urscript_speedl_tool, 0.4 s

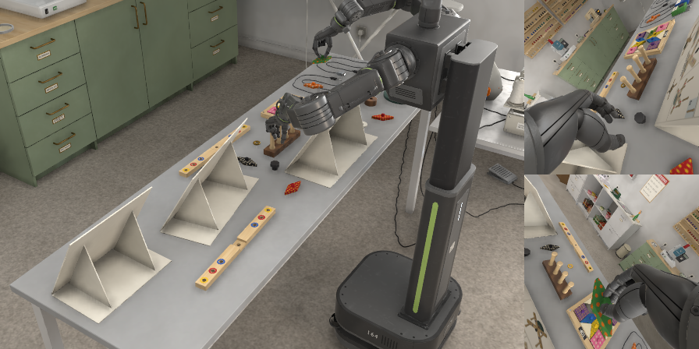R 223 912 2143, 0 100 0, -98 0 20, 9, tips 13 27 105, 20 49 105, 6 48 105, -9 35 51, -18 34 46. L 53 1074 1796, 0 100 0, 48 0 -88, 27, tips 12 -19 105, 20 -59 106, 6 -59 106, -9 -34 55, -18 -32 50. Base. Camera 1249, 0 56 83, 100 1 0

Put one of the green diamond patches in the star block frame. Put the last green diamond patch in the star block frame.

speedl(in_tool([0.000, 0.000, 0.000, 0.00, 0.00, 0.00]), a=5) # right
rq_move(255) # right
set_thumb([0.000, 0.000, 0.000]) # right
set_index([0.000, 0.000, 0.000]) # right
set_middle([0.000, 0.000, 0.000]) # right
set_ring([0.000, 0.000, 0.000]) # right
set_little([0.000, 0.000, 0.000]) # right
speedl(in_tool([0.000, 0.000, 0.000, 0.00, 0.00, 0.00]), a=5) # left
rq_move(169) # left
set_thumb([0.000, 0.000, 0.000]) # left
set_index([0.000, 0.000, 0.000]) # left
set_middle([0.000, 0.000, 0.000]) # left
set_ring([0.000, 0.000, 0.000]) # left
set_little([0.000, 0.000, 0.000]) # left
set_base([0.008, -0.006, 0.172])
